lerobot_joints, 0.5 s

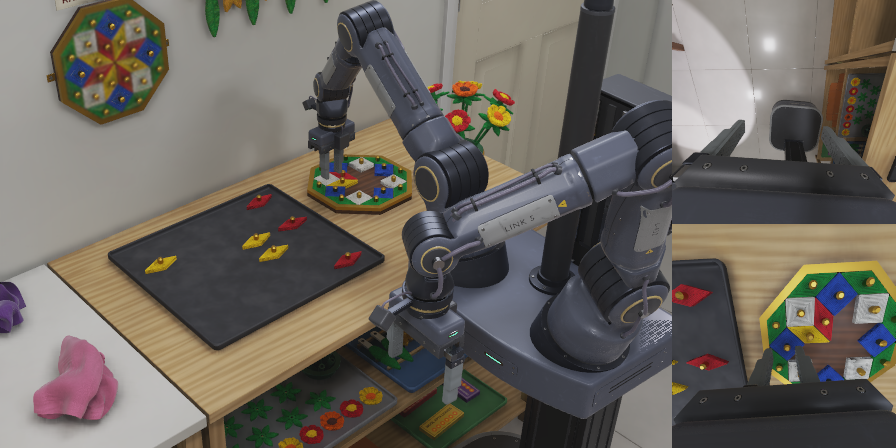R joints 92 34 -12 82 15 45 -27, -15 -688 77, 0 0 -100, -99 -14 0, 31. L joints -16 20 3 102 -22 66 29, 422 141 280, 0 0 -100, 0 -100 0, 110. Torso joints 531. Base. Camera 1110 868 1189, -49 -67 -55, -81 59 0
{"right_j1.pos": 91.5, "right_j2.pos": 34.2, "right_j3.pos": -12.1, "right_j4.pos": 81.9, "right_j5.pos": 15.0, "right_j6.pos": 45.3, "right_j7.pos": -27.0, "right_grip.pos": 28, "left_j1.pos": -16.0, "left_j2.pos": 20.3, "left_j3.pos": 2.7, "left_j4.pos": 102.1, "left_j5.pos": -21.9, "left_j6.pos": 65.9, "left_j7.pos": 29.0, "left_grip.pos": 100, "t1.pos": 530.9, "forward.pos": 0.0, "left.pos": 0.0, "turn_left.pos": 0.0}

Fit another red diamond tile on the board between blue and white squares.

{"right_j1.pos": 71.9, "right_j2.pos": 29.7, "right_j3.pos": -16.7, "right_j4.pos": 94.2, "right_j5.pos": 11.4, "right_j6.pos": 37.4, "right_j7.pos": 1.7, "right_grip.pos": 28, "left_j1.pos": -16.0, "left_j2.pos": 20.4, "left_j3.pos": 2.7, "left_j4.pos": 102.2, "left_j5.pos": -21.9, "left_j6.pos": 65.7, "left_j7.pos": 29.1, "left_grip.pos": 100, "t1.pos": 532.4, "forward.pos": 0.0, "left.pos": 0.0, "turn_left.pos": 0.0}
